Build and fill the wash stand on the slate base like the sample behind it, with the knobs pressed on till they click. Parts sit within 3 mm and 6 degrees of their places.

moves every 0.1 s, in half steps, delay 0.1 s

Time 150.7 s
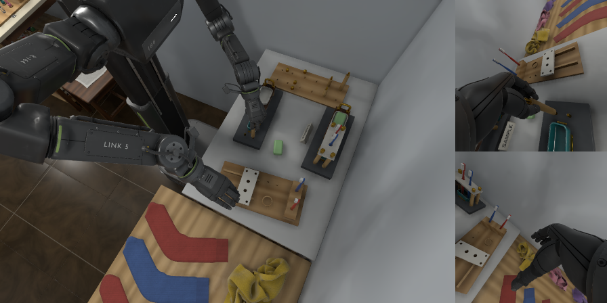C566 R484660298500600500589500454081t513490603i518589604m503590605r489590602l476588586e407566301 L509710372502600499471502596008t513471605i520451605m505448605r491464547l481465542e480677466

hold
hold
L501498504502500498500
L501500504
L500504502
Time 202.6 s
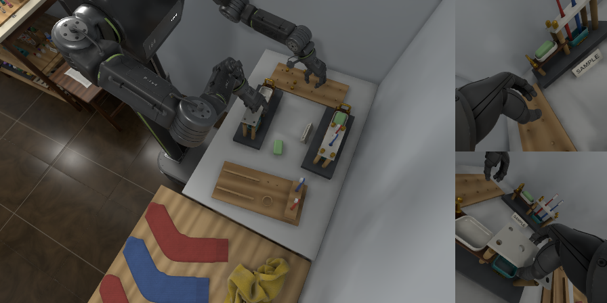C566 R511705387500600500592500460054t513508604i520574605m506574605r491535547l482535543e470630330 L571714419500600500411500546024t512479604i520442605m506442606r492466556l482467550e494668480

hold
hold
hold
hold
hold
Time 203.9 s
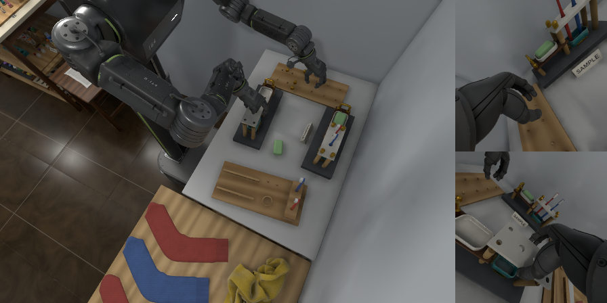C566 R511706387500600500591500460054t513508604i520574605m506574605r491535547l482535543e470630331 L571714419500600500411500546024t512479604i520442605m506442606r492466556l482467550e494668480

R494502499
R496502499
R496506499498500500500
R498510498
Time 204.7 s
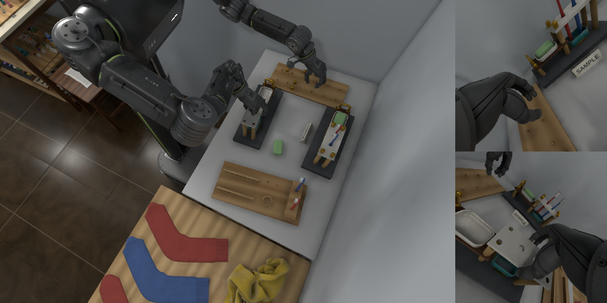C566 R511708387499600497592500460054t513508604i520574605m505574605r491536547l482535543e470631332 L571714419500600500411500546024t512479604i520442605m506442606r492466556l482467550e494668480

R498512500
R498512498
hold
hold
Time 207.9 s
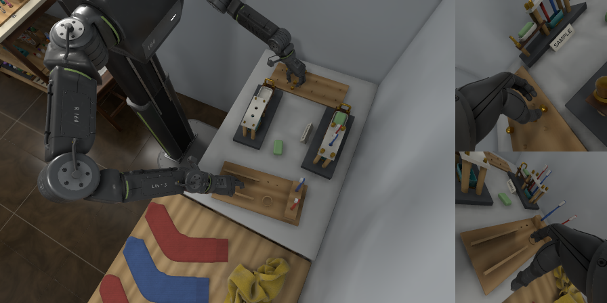C566 R484713313500600501599500513081t513489603i520589604m505589605r492534556l482533550e412615292 L556729434500600500416500554024t512479604i520442605m506442606r492466556l482467550e481668494

hold
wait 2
R501500504
hold
R501500504
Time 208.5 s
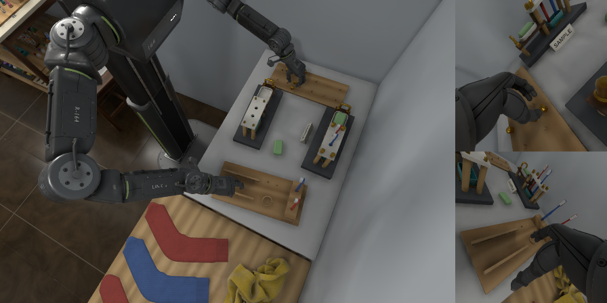C566 R484714313500600500599500513081t513489603i520589604m505589605r492534556l482533550e413616293 L556729434500600500416500554024t512479604i520442605m506442606r492466556l482467550e481668494

hold
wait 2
L498508502
L499518504
L499530504
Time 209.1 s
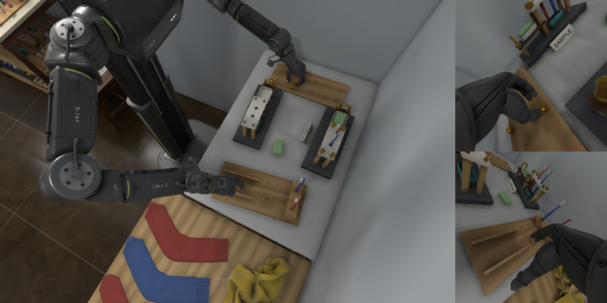C566 R484714313500600500599500513081t513489603i520589604m505589605r492534556l482533550e413616293 L556729434500600500416500554024t512479604i520442605m506442606r492466556l482467550e481668494

L498538502
L498538500
L498532502
L498520502
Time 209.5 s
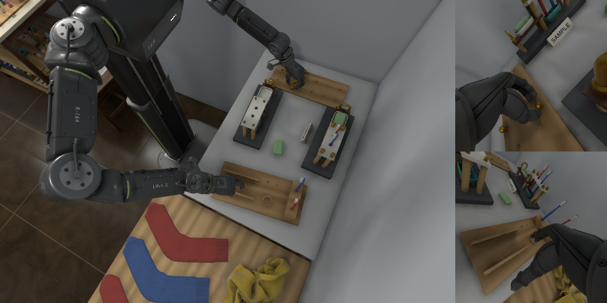C566 R484714313500600500599500513081t513489603i520589604m505589605r492534556l482533550e413616293 L556735434500600500416500554024t512479604i520442605m506442606r492466556l482467550e481669492

hold
R498498502
Lt500498501i499503500m500504500
Lt500496501i499505500m500506500
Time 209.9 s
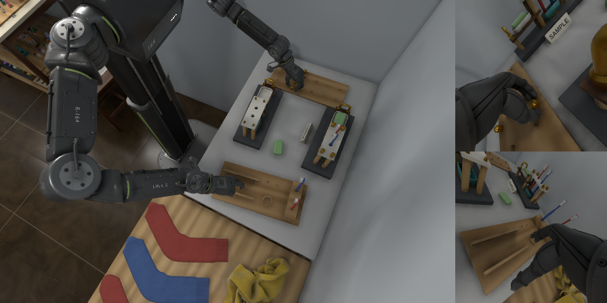C566 R484714313500600500599500513081t513489603i520589604m505589605r492534556l482533550e413616293 L556738434500600500416500554024t512479604i520442605m506442606r492466556l482467550e481670491

Lt500495500i500505500m500506500
Lt500494500i500505500m500506500
Lt500494500i500505500m500506500
Lt500495500i500506500m500506500
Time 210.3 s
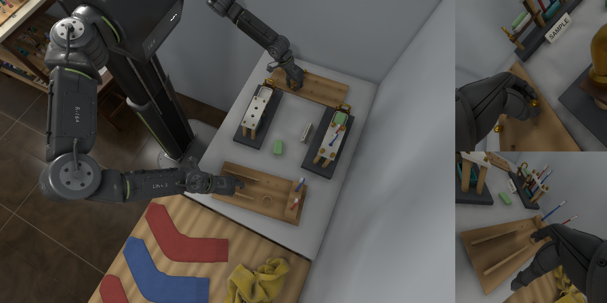C566 R484714313500600500599500513081t513489603i520589604m505589605r492534556l482533550e413616293 L556738434500600500416500554013t512474605i520448606m506449606r492466556l482467550e481670491

Lt500500499i500506500m499501499
Lt500495498i500502499m499503498
Lt501490497i499502498m499505497r500500499
Lt502485496i499503498m500507497r500500497l500500498
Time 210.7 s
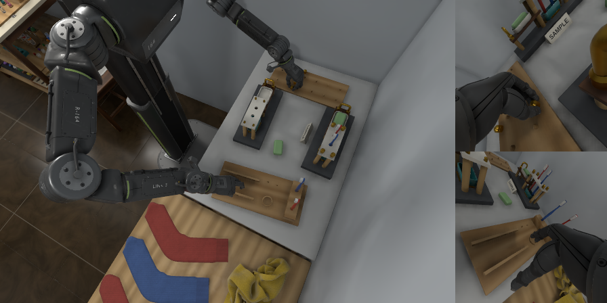C566 R484714313500600500599500513081t513489603i520589604m505589605r492534556l482533550e413616293 L556738434500600500416500554009t512474605i520453606m505451606r492466556l482467550e481670491

Lt501488497m500506498l501500498
Lt501490497l501500498
Lt500491497r500500498l501500498
Li499505498r500500498
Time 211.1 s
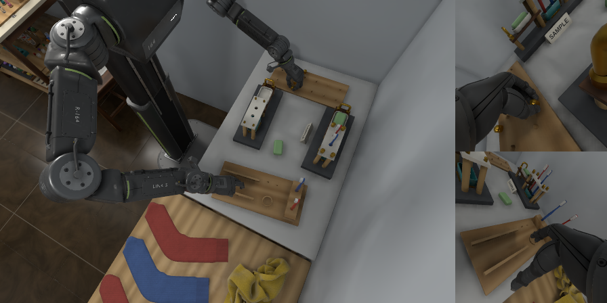C566 R484714313500600500599500513081t513489603i520589604m505589605r492534556l482533550e413616293 L556738434500600500416500554007t513471605i520451605m505451606r492466553l482467548e481670491

hold
Lr500500498l500500498
hold
L498494502
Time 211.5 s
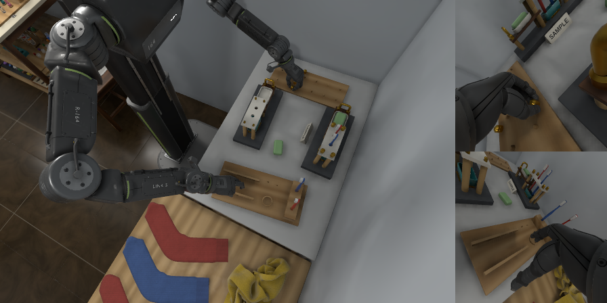C566 R484714313500600500599500513081t513489603i520589604m505589605r492534556l482533550e413616293 L556738434500600500416500554007t513471605i520452605m505452606r492466550l482467546e481670491

L498484502t500490497i499504499r500499498l500499499
L495464497500502500500
L490440489500504500500
L477420471500510502500
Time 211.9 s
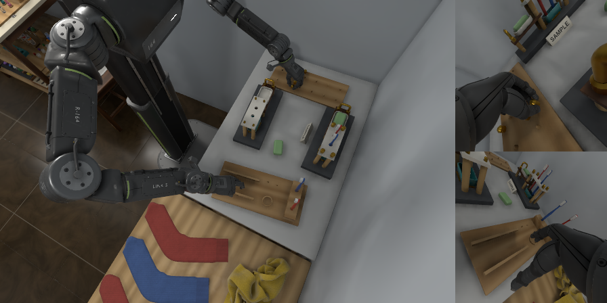C566 R484714313500600500599500513081t513489603i520589604m505589605r492534556l482533550e413616293 L556734434500600500416500555007t513471605i520452605m505452606r492466549l482466544e481670492

L461408450500514500500t500489497r500499499l500499499
L445408428500518500500t500488497i499505498m500507497
L433416414500520500500t501487496i498506498l500499499
L427426405500524502500t501486496m499508496r499499499
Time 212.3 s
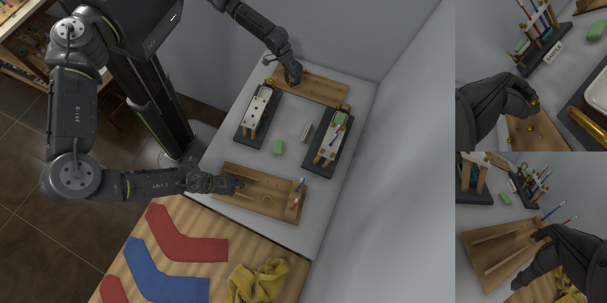C566 R484714313500600500599500513081t513489603i520589604m505589605r492534556l482533550e413616293 L549720425501600500421500561007t512471605i520452605m506452606r492465548l482465543e480668495

L422434399498526502500
L422440397498528500500
L420446396498528500500
L419452394498530500500
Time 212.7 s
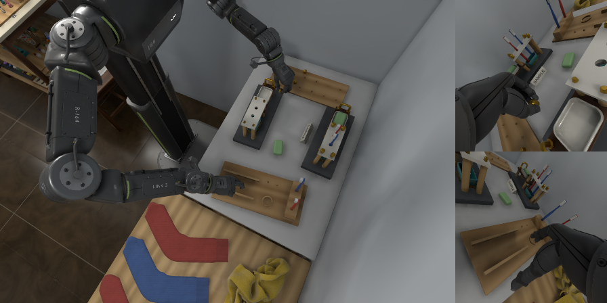C566 R484714313500600500599500513081t513489603i520589604m505589605r492534556l482533550e413616293 L536709408500600500431500572007t512471605i519452605m505452606r491464547l482465543e481671490

L417456392500530502500
L417462392500530502500
L417470390500528500500
L420480396498526500500
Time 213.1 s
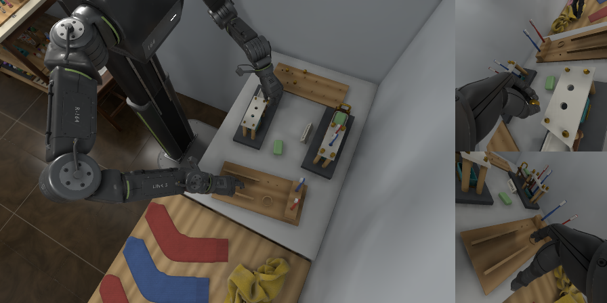C566 R484714313500600500599500513081t513489603i520589604m505589605r492534556l482533550e413616293 L523702390500600501444499583007t512471605i519452605m505452606r491464547l482465543e482674479

L425492405498524500500
L441508427498518500500t500487496
L462522452498514500500
L478528475
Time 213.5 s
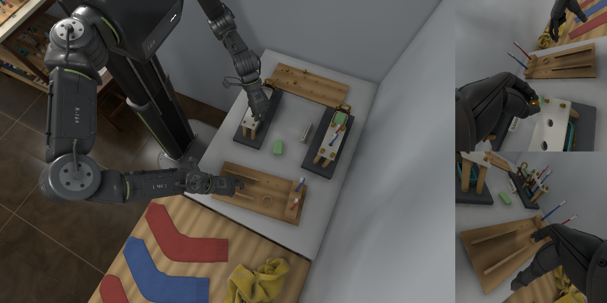C566 R484714313500600500599500513081t513489603i520589604m505589605r492534556l482533550e413616293 L511701374500600501455500589007t512471605i519452605m505452606r491464547l482465543e482676466

L490522491
L496514501
hold
hold
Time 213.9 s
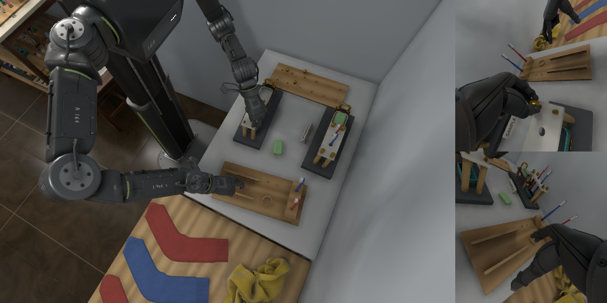C566 R484714313500600500599500513081t513489603i520589604m505589605r492534556l482533550e413616293 L509705372500600500458500591007t512471605i519452605m505452606r491464547l482465543e481676464

hold
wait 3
Lt499487495m500507497
L501500504
hold
